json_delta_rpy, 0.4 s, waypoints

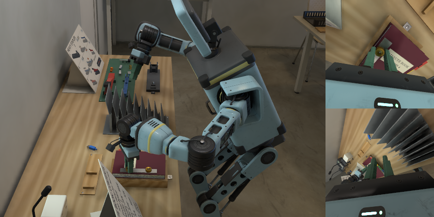R 457 -103 1066, 38 33 -86, -56 -66 -50, 18. L 516 307 859, 0 0 -100, 25 -97 0, 24. Base. Camera 633 1624 1916, -16 -85 -51, -99 16 4

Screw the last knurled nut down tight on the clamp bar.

{"right": {"position": {"x": 0.4, "y": 0.2, "z": 0.5}, "rotation": {"roll": 0.3, "pitch": 0.1, "yaw": -0.1}}, "left": {"position": {"x": 0.6, "y": 0.1, "z": 1.0}, "rotation": {"roll": 0.0, "pitch": 0.0, "yaw": -37.4}, "grip": 0.35}, "base": {"forward": -0.2, "left": 0.1, "turn_left": 0.0}}
